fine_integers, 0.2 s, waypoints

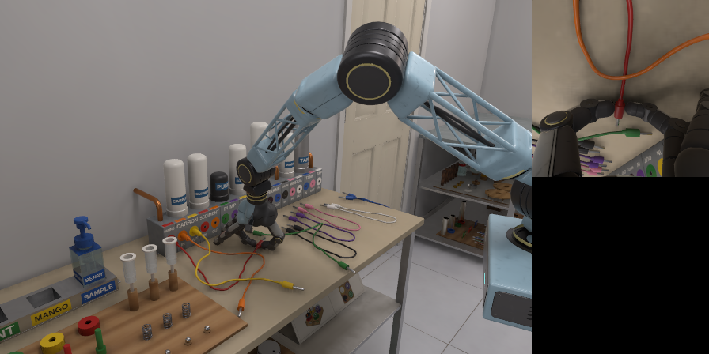R 775 8 805, 8 -20 -98, 98 17 5, 15, tips 0 -21 158, 30 125 156, 0 18 160, -30 124 157. Base. Camera 244 987 1415, 43 -84 -33, -89 -46 0
77507,757,80494,19051,22498,-1489,1529,0,-2107,15767,3034,12513,15648,0,1752,16032,-3035,12445,15692,0,0,0

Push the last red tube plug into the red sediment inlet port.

77511,769,80282,19048,22493,-1472,0,0,-1890,15769,3034,12506,15656,0,1250,15981,-3034,12520,15726,22,0,-2
